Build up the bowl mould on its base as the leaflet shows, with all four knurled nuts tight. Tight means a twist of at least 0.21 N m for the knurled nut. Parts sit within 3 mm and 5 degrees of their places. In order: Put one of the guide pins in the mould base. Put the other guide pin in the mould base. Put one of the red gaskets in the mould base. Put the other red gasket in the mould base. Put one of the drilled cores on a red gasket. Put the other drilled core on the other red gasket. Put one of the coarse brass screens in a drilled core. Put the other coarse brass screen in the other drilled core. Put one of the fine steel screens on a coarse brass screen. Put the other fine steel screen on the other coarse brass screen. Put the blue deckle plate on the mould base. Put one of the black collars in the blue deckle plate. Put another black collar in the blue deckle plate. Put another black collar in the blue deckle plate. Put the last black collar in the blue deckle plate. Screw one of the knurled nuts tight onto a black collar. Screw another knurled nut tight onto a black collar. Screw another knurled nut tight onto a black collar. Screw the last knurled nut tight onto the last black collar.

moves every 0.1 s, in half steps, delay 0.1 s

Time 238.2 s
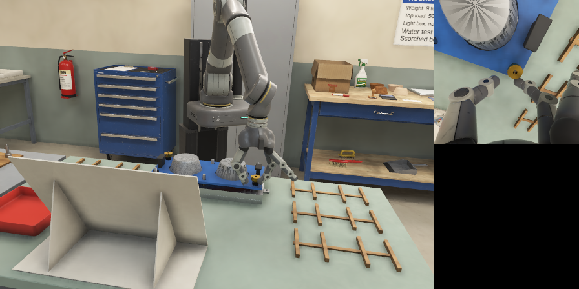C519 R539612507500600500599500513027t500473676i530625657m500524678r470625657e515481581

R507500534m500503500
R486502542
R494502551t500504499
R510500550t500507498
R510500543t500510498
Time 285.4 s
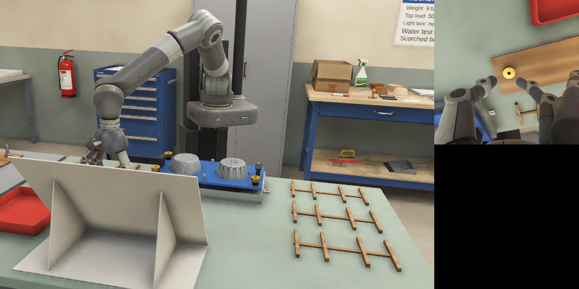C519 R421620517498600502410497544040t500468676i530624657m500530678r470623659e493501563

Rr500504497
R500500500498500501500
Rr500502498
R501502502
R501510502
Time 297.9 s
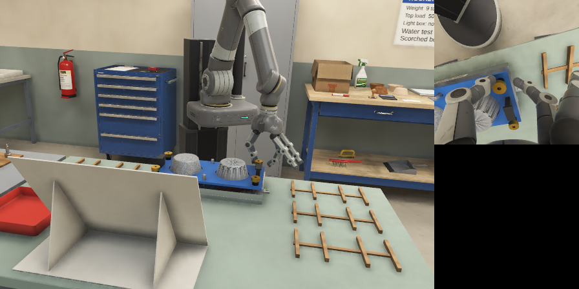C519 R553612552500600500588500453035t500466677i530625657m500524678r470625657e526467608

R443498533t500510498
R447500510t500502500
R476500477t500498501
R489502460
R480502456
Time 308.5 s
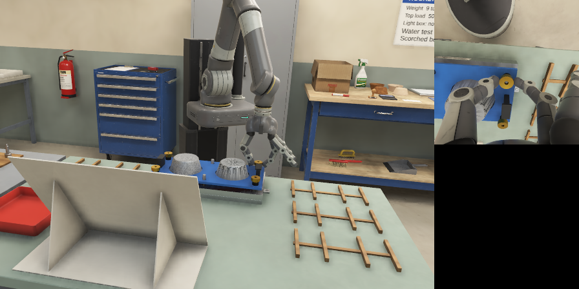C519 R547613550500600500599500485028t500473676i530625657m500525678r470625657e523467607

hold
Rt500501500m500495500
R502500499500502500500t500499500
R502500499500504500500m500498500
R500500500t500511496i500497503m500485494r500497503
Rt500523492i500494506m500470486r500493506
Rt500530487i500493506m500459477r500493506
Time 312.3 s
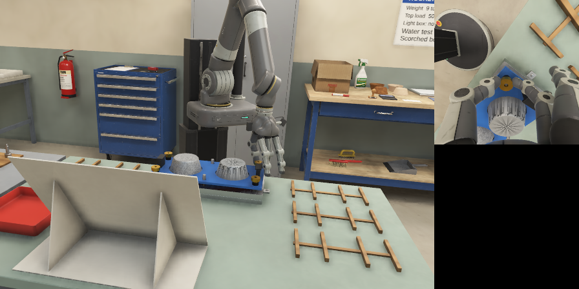C519 R548613550500600500544500410021t500476675i530595677m500521677r470595676e529467609

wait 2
Rt500514495m500478491
R499498498t500499500m500499500
R499496498t500499500m500501500
R499494498t500498500m500502500
R498488501t500497500m500503500
R498478501t500495500i500509496m500507500r500509496
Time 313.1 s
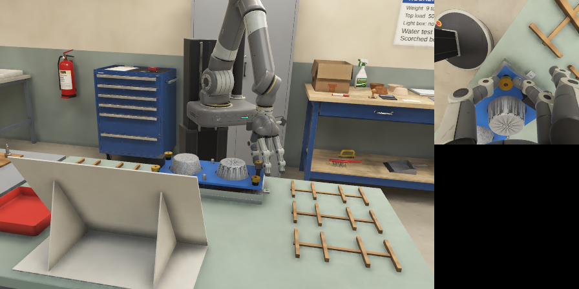C519 R548613550500600500544500410026t500473675i530595677m500523678r470595676e529467610

R500460500t500494500i500517491r500517491
R500444500t500498500i500521487r500517490
R500432500t500499500i500518487r500516489
R500428500i500512491r500514490
R500434500i500508493r500510492
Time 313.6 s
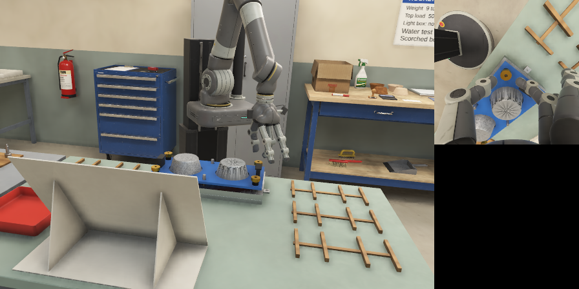C519 R548600550500600499544499410038t500468675i530616664m500530678r470613666e523463618

R500444500r500506495
R500462500i500502498
R500478500i500505496
R500490500
Ri500503497
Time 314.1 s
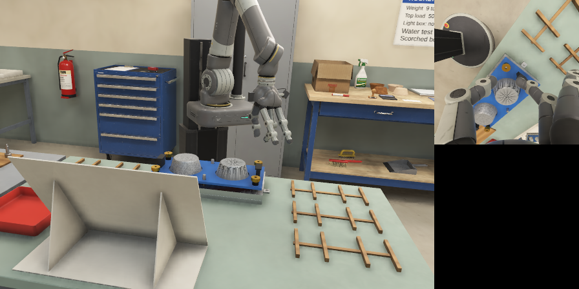C519 R548587550500600499544499410039t500468675i530622660m500530678r470625657e518461625

R500500500
hold
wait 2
R500502500
hold
hold
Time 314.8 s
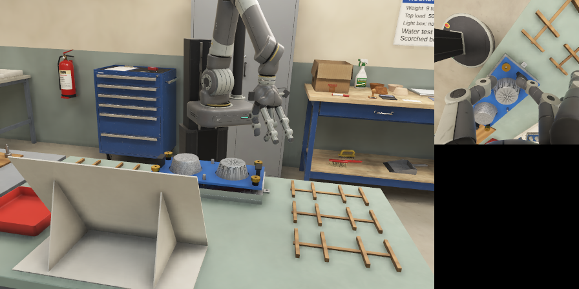C519 R548587550500600500544500410039t500468675i530624657m500530678r470625657e518461625

hold
hold
hold
hold
hold
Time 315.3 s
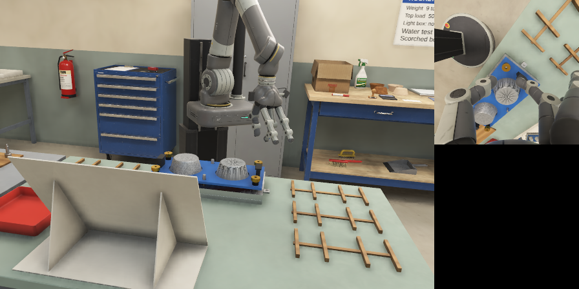C519 R548587550500600500544500410039t500468675i530624657m500530678r470625657e518461625

hold
hold
hold
hold
hold
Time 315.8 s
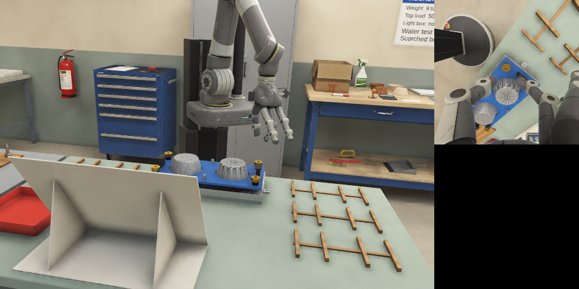C519 R548587550500600500544500410039t500468675i530624657m500530678r470625657e518461625

done
